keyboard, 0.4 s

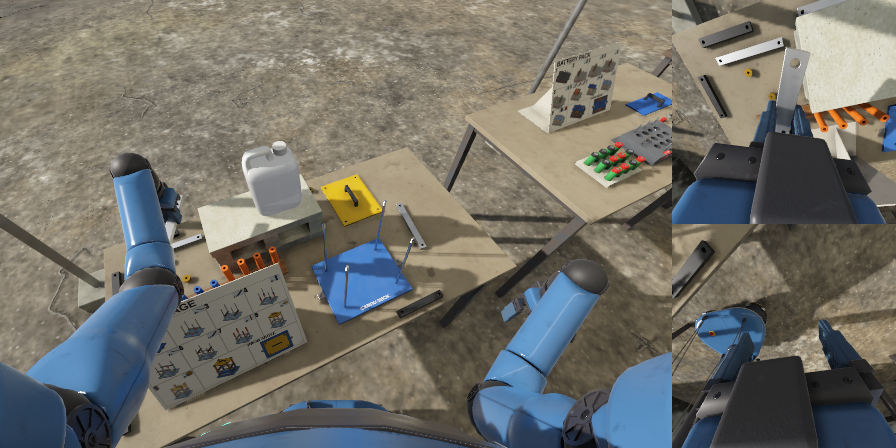R 496 780 267, 0 100 0, 100 0 0, 94. L -475 706 528, -6 99 13, 100 6 1, 23. Base. Head 0 54. Camera 980, 0 81 58, 100 0 0

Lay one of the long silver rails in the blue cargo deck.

L> x23 B -35 -64 0.0
